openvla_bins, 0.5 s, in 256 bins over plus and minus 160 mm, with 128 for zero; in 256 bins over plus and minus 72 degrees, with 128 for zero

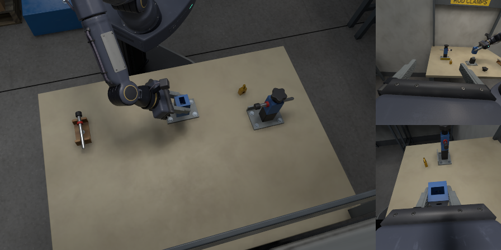R -12 -68 1048, 74 8 66, 26 88 -40, 40. L 254 -696 1167, 24 94 -25, -97 21 -11, 110. Base. Camera 1074, 5 -42 -90

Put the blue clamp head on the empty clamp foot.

127 97 153 128 128 127 0 128 128 128 128 128 128 255 128 128 128
